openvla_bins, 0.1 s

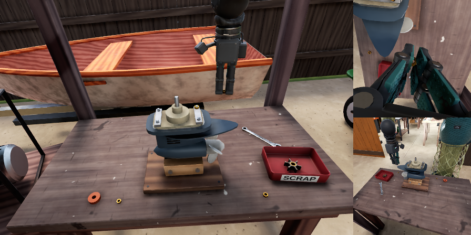R 144 -91 595, 8 82 57, 19 -57 80, 8. Base. Camera 553, -7 -82 -56

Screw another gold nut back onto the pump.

112 127 119 127 114 118 0 128 128 128
